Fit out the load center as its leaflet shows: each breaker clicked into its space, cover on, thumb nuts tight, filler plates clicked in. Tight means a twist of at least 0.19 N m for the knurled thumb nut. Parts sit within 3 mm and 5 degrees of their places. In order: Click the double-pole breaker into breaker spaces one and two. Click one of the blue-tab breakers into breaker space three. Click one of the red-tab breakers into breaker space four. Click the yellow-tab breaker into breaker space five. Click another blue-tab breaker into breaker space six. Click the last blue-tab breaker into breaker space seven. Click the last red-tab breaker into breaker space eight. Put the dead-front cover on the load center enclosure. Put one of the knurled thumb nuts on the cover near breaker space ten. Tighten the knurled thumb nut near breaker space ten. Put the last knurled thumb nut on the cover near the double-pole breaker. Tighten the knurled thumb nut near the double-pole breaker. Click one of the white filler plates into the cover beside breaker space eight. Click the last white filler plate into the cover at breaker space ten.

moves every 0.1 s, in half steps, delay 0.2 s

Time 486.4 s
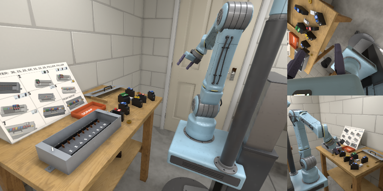C523 R577549491456586527588536532072e585483400

hold
R500496500
R500484500e500482500
R500466500e500464500
R500454500e500456500
R500446500e500458497
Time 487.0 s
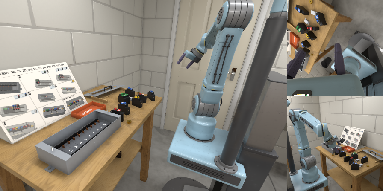C523 R577545491456586527588536532072e585479400

R500450500e499458498
R500456500e500458500
R500460500e500458500
R500458500e500458500
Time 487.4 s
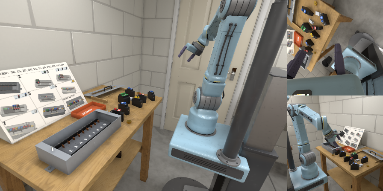C523 R577534491456586526588536532072e585470400

R500464500e501458502
R500476500e501460504
R500488500
R500498500
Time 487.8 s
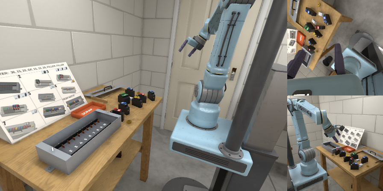C523 R577527491456586527588536532072e585461400

hold
hold
hold
hold
R498500501
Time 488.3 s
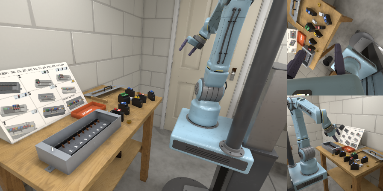C523 R577526491456586527588536532072e585461400

R495500504500498500500
R493500508502498499500
R491500509502496499500
R487500509502496499500
R484500512502496499500e511498509
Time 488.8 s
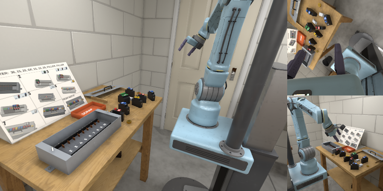C523 R576526492456586526588535533072e585460401

R481502514503494498500e513498511
R479502515503492498500e511498515
R474502519503492498500e507498517
R470502520503492498500e509498519
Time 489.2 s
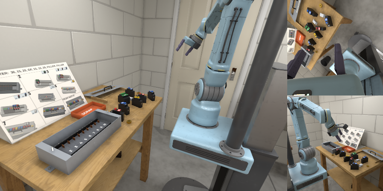C523 R572527495456586526587533538072e587460404

R465502520506492498500e507498520
R463502520506490498500e505496521
R458502521506490498500e506498525
R452502523506488498500e504498526
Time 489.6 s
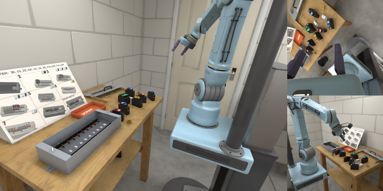C523 R564527500456586526584530545072e589459408

R448502521506488498500e503498528
R443504520508488497500e500498527
R437504519508488497500e496500528
R432504515507486500500e494500529
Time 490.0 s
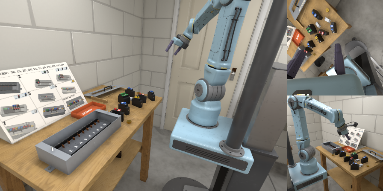C523 R553528504455586526581526553072e589459414

R428504513507486500500e491500529
R423504509509486499500e487500529
R419504507510486500500e486500528
R415504503510484500500
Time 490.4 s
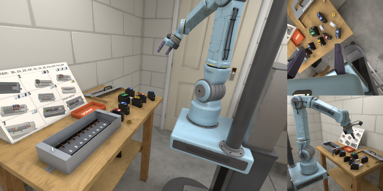C523 R537529507454585526575522562072e587459421

R412506498510484500500
R407504491511484502500
R408504486510484503500
R406504480510484503500
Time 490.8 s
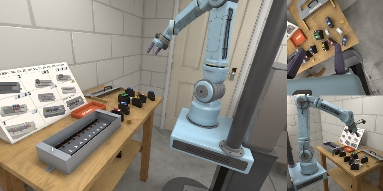C523 R518530507451583527567517572072e582459427

R401506473510484503500
R402506468510484503500e463506510
R404504464511484505500e459506505
R394504453511482505500e455506503
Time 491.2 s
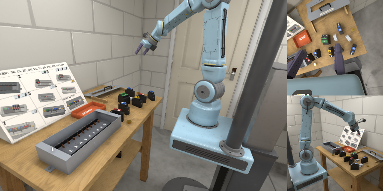C523 R498531502446580526558513580072e576460431

R398506448509484506500e458508501
R412504448509486506500e463508497
R416504443509486506500e465506496
R415504438508484507500e464506494
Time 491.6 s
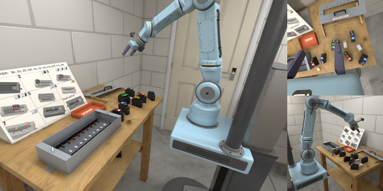C523 R477532491440576525548509587072e566462431

R421504436508484507500e465508489
R426504433508486507500
R430502432508486507500
R435502431505486506500
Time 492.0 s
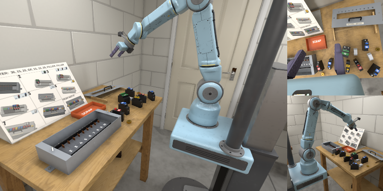C523 R459533477434572523538505592072e558464428

R442502431505488506500
R446504430505488506500
R452504434505488506500
R457502437505490506500
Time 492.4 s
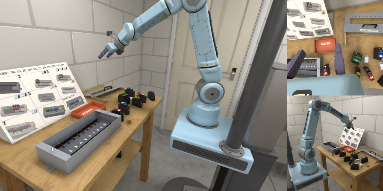C523 R446534462429568519528503596072e552466425

R462500441505490506500
R469500444504490505500
R472502451502492503500
R477502455501494504500
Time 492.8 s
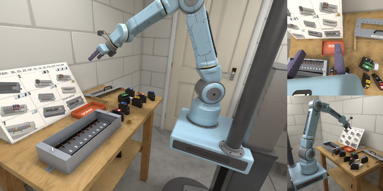C523 R438534449425564516521501598072e548467421

R482502461501494504500
R486500471502494503500
R487500475
R491500481501498502500
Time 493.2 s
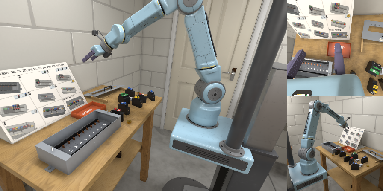C523 R434535440423562513517500599072e546468418

R496500491
hold
hold
R505510506500496497478
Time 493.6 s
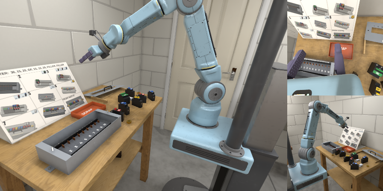C523 R433535438422562512516500599072e545468417

R513520515502492493500
R525536534507486485500
R535552544509478481500e501502552
R544566557508472477500e497506564
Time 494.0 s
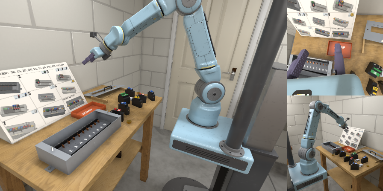C523 R435539441425566510510497599052e545468422

R549572561508468474500e496512570
R552576564508464474500e494516574
R549576563508464477500
R548572562506464478500
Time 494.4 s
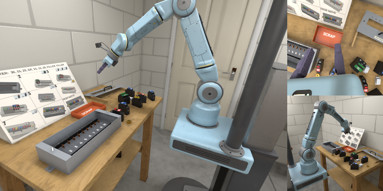C523 R446554454437578498485490598050e544471437

R548570559505464479500
R546564556501466482500
R545564554500468483500
R542562554499468486500
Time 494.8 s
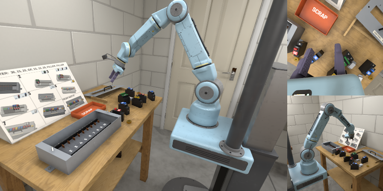C523 R456569467451586486459491591050e542476451

R541562552499466486500
R537554547499470488500
R534546540497474490500
R526534528497482492500
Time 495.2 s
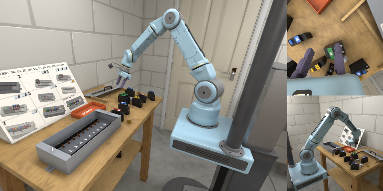C523 R464582478465590476438496578050e539484464

R513520518499490496500
R505508506
R502502503500498500500
hold
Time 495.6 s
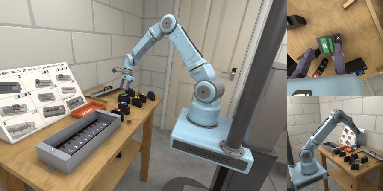C523 R468587482471591472430500572050e538487468

hold
R499506498
R500512500
R501522502
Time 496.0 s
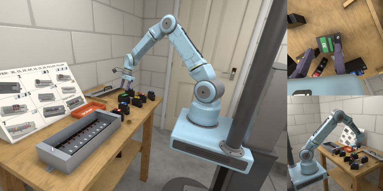C523 R468588483471591472430500571050e538488469

R503530500
R502534499
R502536499500502500500e494520519
R500532500
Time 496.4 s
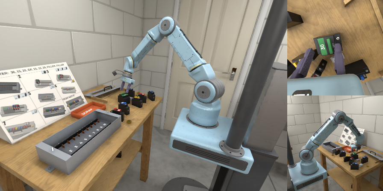C523 R468594483471591472430500571050e536490471

R501524502
R500516500
R500510500500500500460
R502504499500500500460
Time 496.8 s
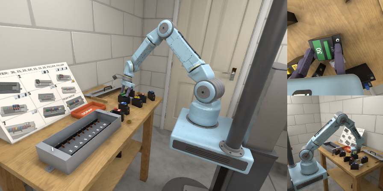C523 R469599483470591472431500572050e535494474

R503502498500500500460
R503500498500500500490
R502500499500500500490
R500500500500500500490
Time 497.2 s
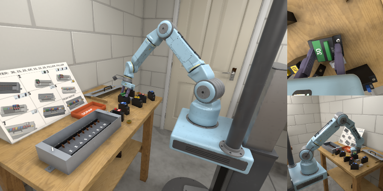C523 R469600482471591472431500572044e535494474

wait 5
R500492500
R500482500
R500464500
R500446500
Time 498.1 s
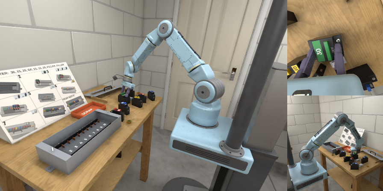C523 R469598482471591472431500572043e536493473

R500434497500498500500
R499428491500494500500
R493436478500482500500
R491446460502470499500
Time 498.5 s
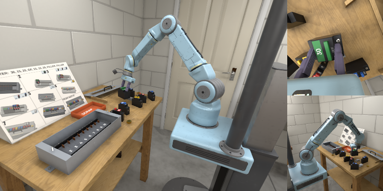C523 R469585482471591471429500571043e540486468

R488464442502458499500
R485476429502448499500
R485488422502442499500
R484494420503440498500e473510490
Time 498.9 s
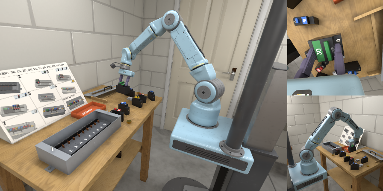C523 R467577470481592465412499547043e539483463

R484498420502440499500e469514491
R483498419499438498500
R484500420497440500500
R484498420497438500500
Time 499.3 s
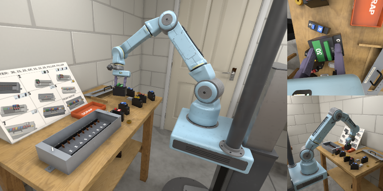C523 R463576453499592462400500503043e532486460

R485498422500438500500
R482498421501440502500
R483500423501442502500
R483500423502440499500
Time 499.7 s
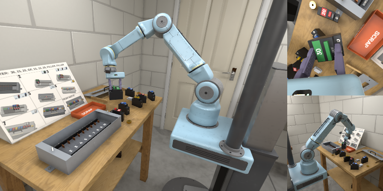C523 R460576436516592465409500458043e524490454

R483500423500438497500
R483498423499440498500
R483498423497440500500e457532457
R482498424498440501500e460532455
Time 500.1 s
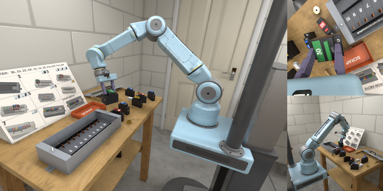C523 R456576419530592476438500422043e514496445

R480500425501440502500
R480500425501442502500
R480500425500440500500
R481500427502440499500
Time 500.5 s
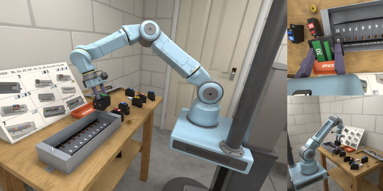C523 R452576402537592491478500402043e506502433

R480500425502440499500
R479498424500440500500
R479500427498440501500
R479500427498440501500
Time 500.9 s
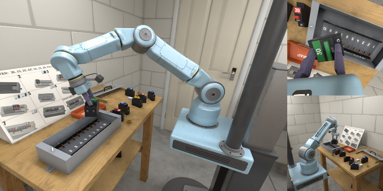C523 R448576386538592509523500403043e500509416

R477498425500440500500
R476500423501438502500
R477502425502440499500
R478504429503442498500
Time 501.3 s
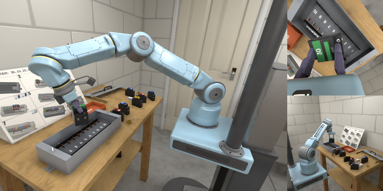C523 R443576370530592524564500423043e498517398

R481510437503450498500
R484512447502458499500
R488510467500472500500
R493508480500484500500
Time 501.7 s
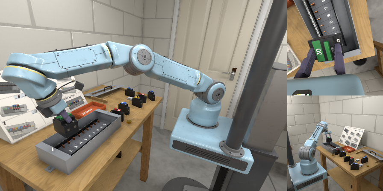C523 R439578356520591536588500452043e499528381

R497502492500492500500
hold
hold
R500498500501500502500
